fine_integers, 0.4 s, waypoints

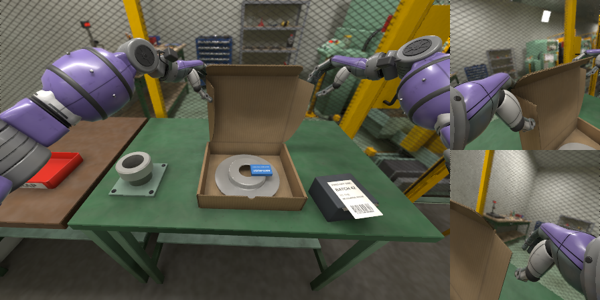R 738 -301 276, 31 49 -82, 86 24 46, 45, tips 15 17 124, 21 77 125, 4 77 125, -12 78 122. L 705 40 270, 11 -58 -81, -90 29 -33, 45, tips 15 -17 124, 21 -77 125, 4 -77 126, -13 -78 121. Base. Head 0 39. Camera 177 0 461, 78 0 -63, 0 -100 0
73769,-30126,27619,-16824,-24517,-9383,4459,1522,1725,12402,2123,7670,12518,415,7699,12526,-1223,7756,12156,70496,4000,27021,15257,-23194,8406,4487,1494,-1690,12420,2088,-7686,12549,384,-7667,12551,-1268,-7761,12137,0,0,0,-11,6807

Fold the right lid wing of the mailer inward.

72774,-26125,27619,-16987,-24601,-9410,4427,1535,1712,12402,2121,7675,12515,416,7727,12516,-1224,7742,12154,70476,3871,26895,15262,-23202,8350,4335,1585,-1825,12421,2086,-7665,12546,389,-7612,12496,-1271,-7764,12134,-4,15,6,0,6695
